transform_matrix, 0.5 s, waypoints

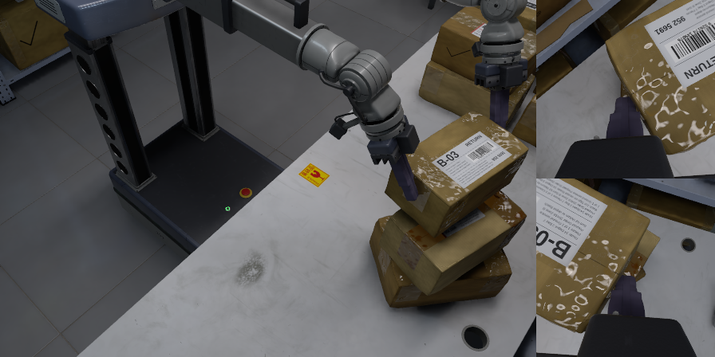R 859 -180 311, 50 9 -86, 21 -98 2, 0. L 910 53 310, 42 -28 -86, -59 -81 -2, 0. Camera 1012 -723 991, -41 46 -78, 75 66 0
right matrix: 0.840 0.206 0.501 0.859 0.188 -0.978 0.087 -0.180 0.508 0.021 -0.861 0.311; gripper: 0.000
left matrix: 0.688 -0.590 0.422 0.910 -0.518 -0.807 -0.284 0.053 0.508 -0.023 -0.861 0.310; gripper: 0.000

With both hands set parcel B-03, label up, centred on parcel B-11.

right matrix: 0.844 0.172 0.507 0.899 0.147 -0.985 0.088 -0.192 0.515 0.000 -0.857 0.312
left matrix: 0.655 -0.642 0.397 0.957 -0.548 -0.766 -0.336 0.017 0.520 0.003 -0.854 0.312
